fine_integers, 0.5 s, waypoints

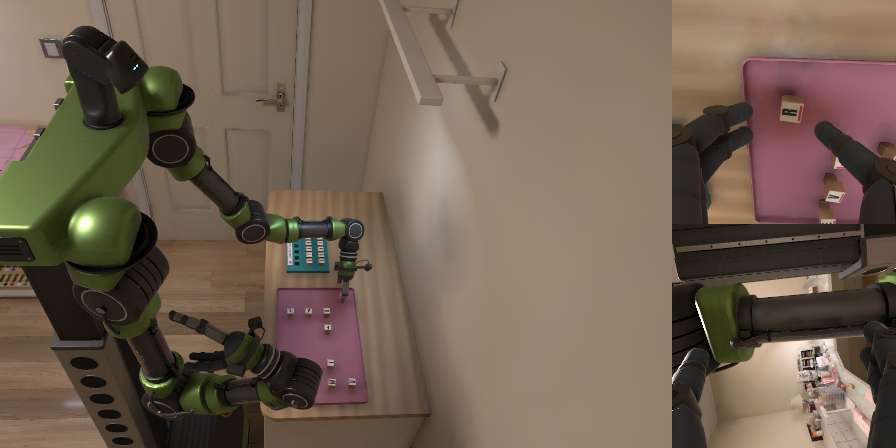R 176 -251 581, -95 29 -11, 10 -3 -99, 126, tips 0 -75 146, 12 74 147, -12 74 147. L 577 284 72, -1 2 -100, -6 -100 -2, 52, tips 0 35 145, 12 -34 146, -12 -34 147. Base. Camera 348 -781 1410, 12 71 -69, 99 -7 10
17629,-25057,58149,-14269,-10504,9471,12610,0,-7484,14559,1151,7362,14674,-1151,7362,14674,57689,28360,7174,-31218,888,99,5210,0,3513,14499,1152,-3412,14645,-1151,-3401,14662,0,0,0

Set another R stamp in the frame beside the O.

17628,-25038,58153,-14277,-10499,9474,12610,0,-7483,14560,1151,7360,14675,-1151,7360,14675,57930,27614,6369,-31252,1491,59,5258,0,3490,14483,1152,-3423,14638,-1152,-3413,14649,1,2,-1
